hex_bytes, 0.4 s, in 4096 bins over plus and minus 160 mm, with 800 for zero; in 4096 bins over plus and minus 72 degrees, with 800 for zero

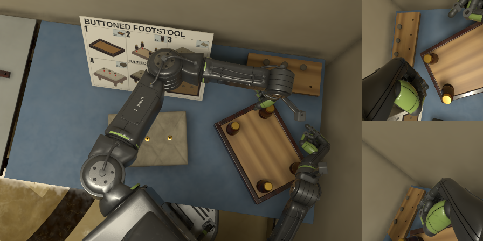R 404 1066 170, -26 34 90, 95 25 18, 0, tips 21 44 80, 17 48 124, 7 44 75, -10 40 66, -22 39 60. L 238 1044 232, -46 84 -29, -66 -54 -52, 0, tips 21 -44 81, 18 -48 125, 6 -44 74, -10 -40 66, -22 -39 60. Base. Camera 1236, 0 98 18, 100 0 0

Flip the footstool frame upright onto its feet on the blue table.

8007FF7FD800800800FFF800800800800800800800800800800800800800800800802803800800800800FFF8008008008008008008008008008008008008008008006057FD6DD
